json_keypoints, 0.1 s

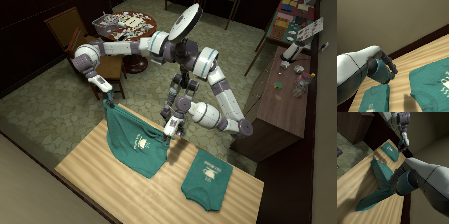R 613 -257 1205, 22 0 -98, -1 100 0, 0, tips 16 58 149, 32 72 156, 6 78 158. L 619 199 1111, 23 1 -97, -96 -14 -23, 0, tips 17 -55 150, 33 -64 153, 4 -68 154. Base. Camera 985 370 2012, -51 -24 -83, -49 87 5
{"right": {"points": [586.4, -256.7, 1322.1, 612.8, -266.5, 1205.1, 612.5, -246.5, 1205.0], "thumb": [16.4, 58.5, 149.4], "index": [32.0, 71.5, 155.7], "middle": [6.0, 77.9, 157.9]}, "left": {"points": [591.3, 198.6, 1227.4, 609.5, 198.0, 1108.3, 628.7, 200.8, 1112.9], "thumb": [17.4, -55.2, 150.4], "index": [33.1, -63.5, 153.2], "middle": [4.1, -67.7, 154.4]}, "base": [0.0, 0.0, 0.000]}

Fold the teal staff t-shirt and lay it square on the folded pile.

{"right": {"points": [586.4, -261.7, 1326.0, 614.0, -272.0, 1209.2, 613.9, -252.0, 1209.1], "thumb": [25.9, 85.2, 135.5], "index": [29.1, 43.5, 142.7], "middle": [6.8, 55.2, 146.9]}, "left": {"points": [590.5, 197.1, 1227.2, 608.7, 196.6, 1108.2, 628.0, 199.5, 1112.8], "thumb": [18.4, -47.9, 152.5], "index": [34.0, -70.2, 154.9], "middle": [3.6, -71.6, 155.3]}, "base": [0.0, 0.1, 0.000]}
